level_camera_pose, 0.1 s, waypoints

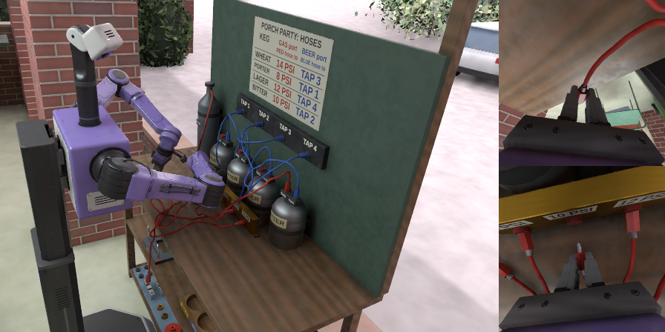R -96 950 1494, 22 97 13, 50 0 -86, 16. L -342 891 1605, -32 94 10, -30 0 -95, 18. Base. Camera 984, 4 45 89, 100 -8 0
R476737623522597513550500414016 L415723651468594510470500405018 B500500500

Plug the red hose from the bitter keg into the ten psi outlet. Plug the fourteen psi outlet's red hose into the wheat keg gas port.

R476737623522597513551499414000 L415723651467594511469500405000
